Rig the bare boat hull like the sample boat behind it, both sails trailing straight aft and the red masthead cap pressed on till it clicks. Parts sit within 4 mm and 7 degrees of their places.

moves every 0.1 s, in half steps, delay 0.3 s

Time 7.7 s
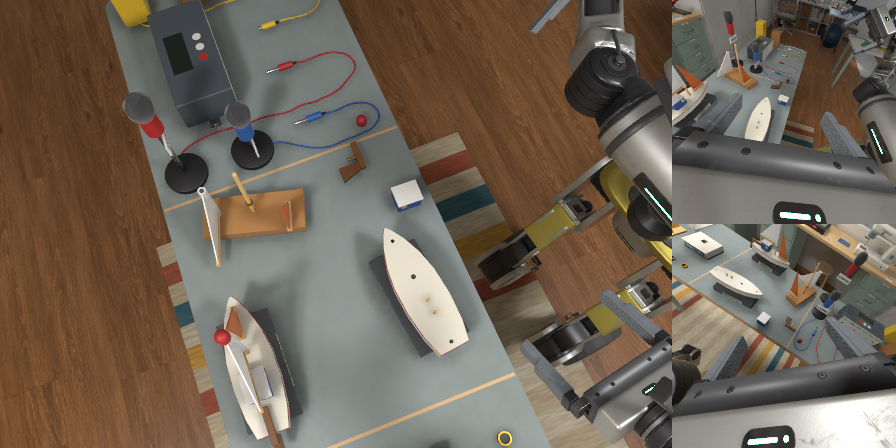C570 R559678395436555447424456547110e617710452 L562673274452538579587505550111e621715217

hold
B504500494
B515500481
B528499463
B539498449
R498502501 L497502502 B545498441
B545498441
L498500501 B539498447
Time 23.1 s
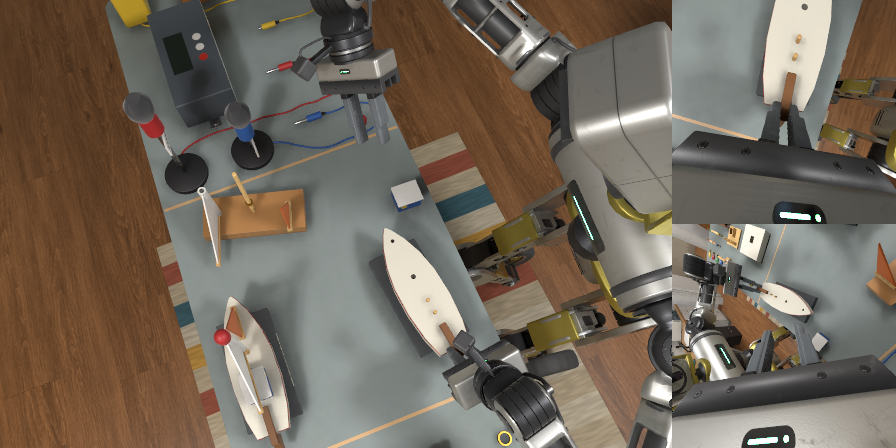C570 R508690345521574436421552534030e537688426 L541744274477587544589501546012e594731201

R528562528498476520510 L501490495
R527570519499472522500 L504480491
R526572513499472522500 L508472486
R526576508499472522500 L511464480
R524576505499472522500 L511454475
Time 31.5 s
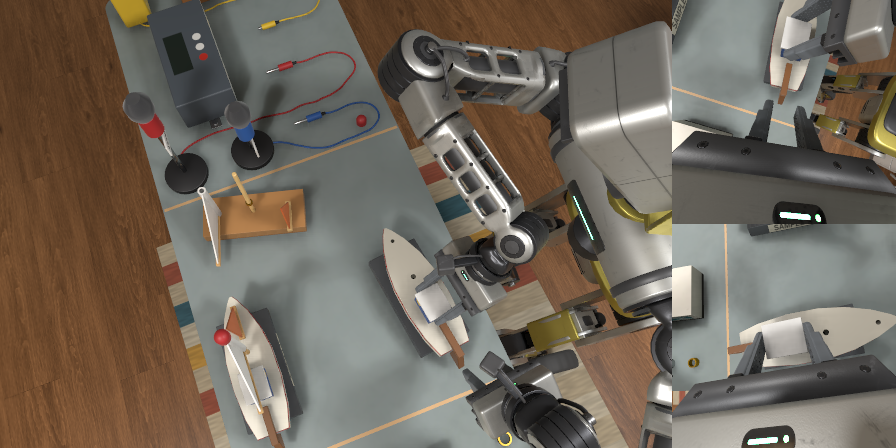C570 R530737292448581474455500589051e523675367 L546725265477586544589501546031e597722198

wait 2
R500502500500502500515
hold
R500500500500500500500
hold
R501498502
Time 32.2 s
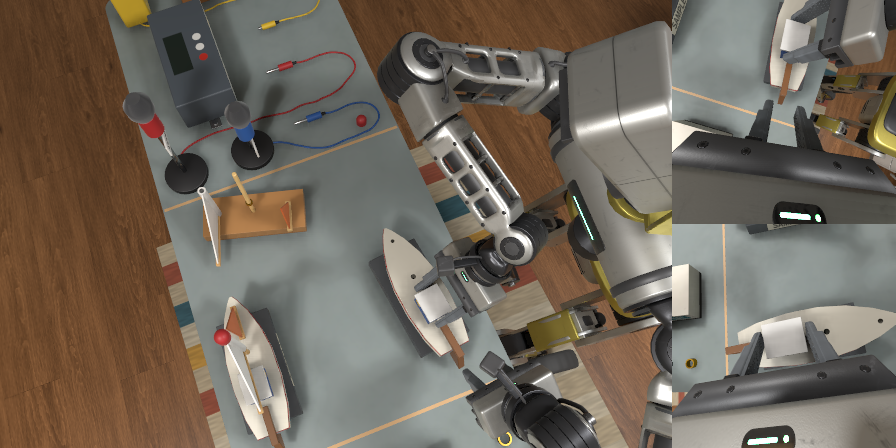C570 R530738292448581474455500589066e523676366 L546725265477586544589501546031e597722198

R503494501
R506488503
R514478508
R520468511
R526460513
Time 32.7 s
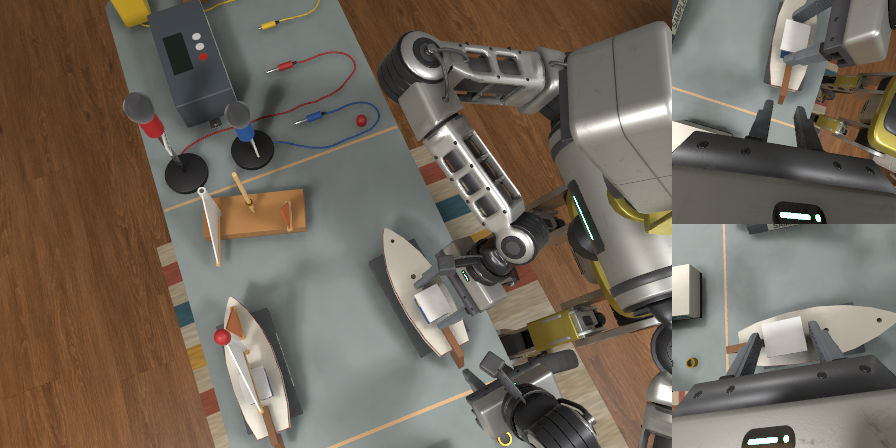C570 R531736292448581474455500589066e523675367 L546725265477586544589501546031e597722198

R513460525500502500514
R483462545500506500500
R453474562502510499500
R433490567502514499500e500510586
R421504567500516500500e500520586
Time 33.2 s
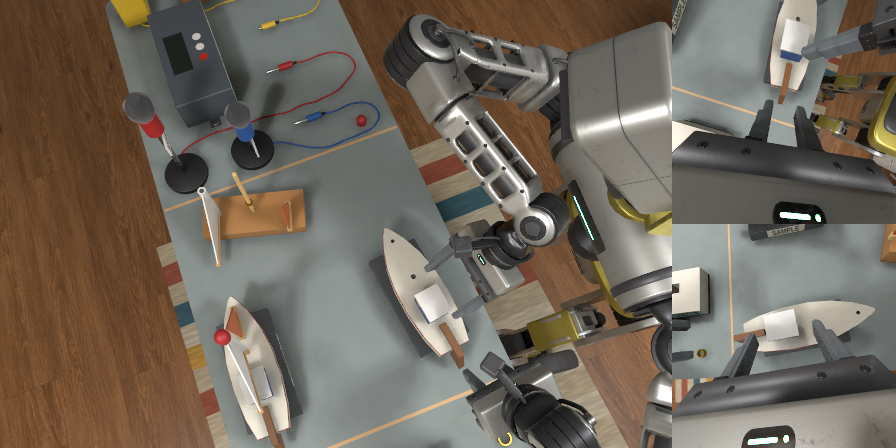C570 R533726299447581475457500590080e525670373 L546725265477586545589501546031e597722198

R416510566500516500500e500528583
R416516566502516499500e503532575
R417518563500516500500e507532568
R416518561500514500500e511530561
R416522561500514500500
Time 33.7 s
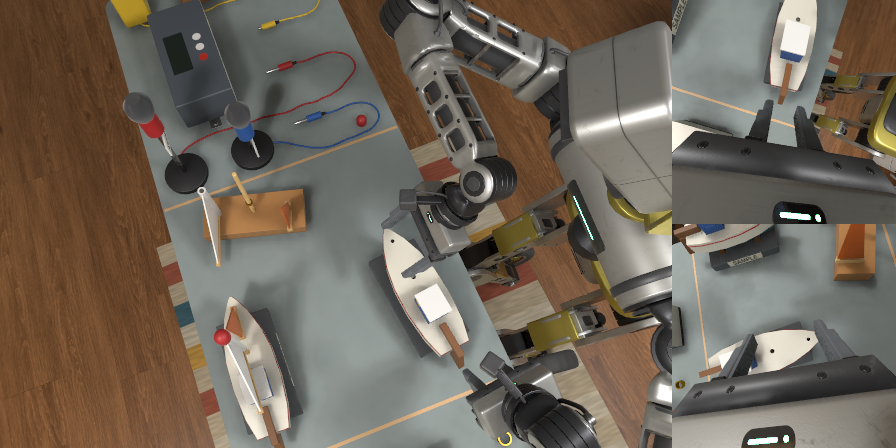C570 R512727317445582483470500595080e525676396 L546725265477586544589501546031e597722198

R414526560500516500500
R415528557500516500500
R418532553501516502500
R421538547501514502500
R434538534500512500500
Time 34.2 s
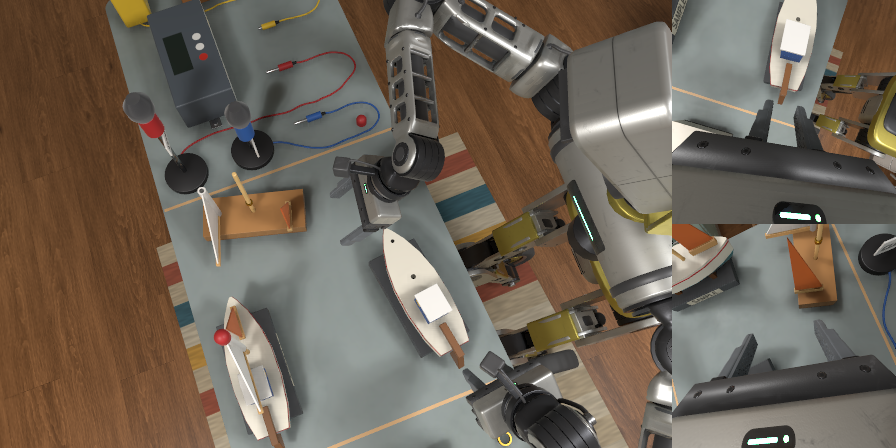C570 R488734333444582490484500599080e527685410 L546725265477586544589501546031e597722198

R455532518
R474522506e496506498
R489510502e498500497
Re501494497
hold
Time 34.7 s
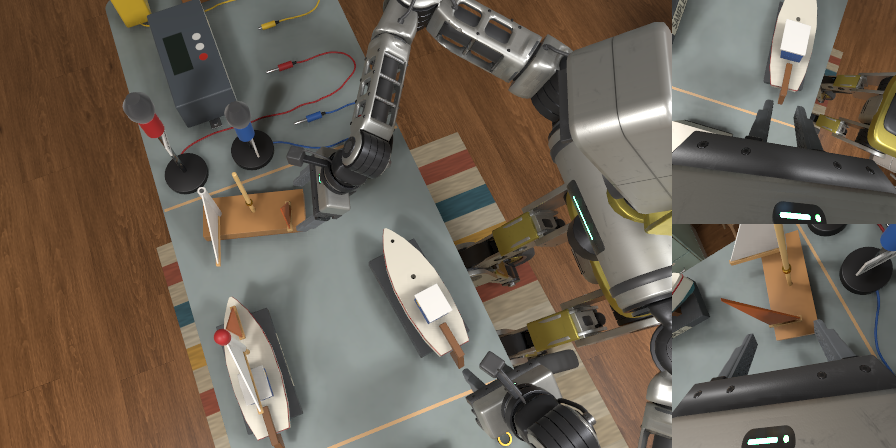C570 R473743341443582495492500600080e526691412 L546725265477586544589501546031e597722198

hold
R500500500
hold
R495510499
R485524497
R476536498
